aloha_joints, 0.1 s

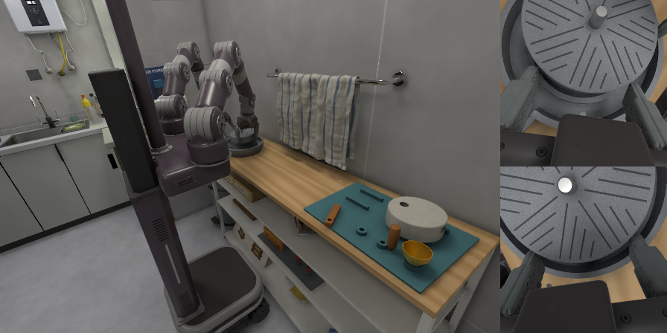R joints -43 53 -5 95 -154 -25 118, 408 194 98, 5 30 -95, 99 -14 0, 93. L joints 43 39 11 114 -123 -43 25, 383 320 99, 29 -51 -81, -87 -50 1, 93. Torso joints 668. Base. Camera -168 -861 529, 43 78 -45, 85 -52 -11
[0.758, 0.677, 0.190, 1.985, -2.144, -0.746, 0.437, 0.99, -0.751, 0.924, -0.088, 1.658, -2.684, -0.439, 2.065, 0.99, 0.668, 0.000, 0.000, 0.000]

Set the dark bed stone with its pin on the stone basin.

[0.744, 0.682, 0.198, 1.986, -2.134, -0.766, 0.405, 0.95, -0.751, 0.922, -0.090, 1.646, -2.607, -0.449, 1.971, 0.94, 0.668, 0.000, 0.000, 0.000]
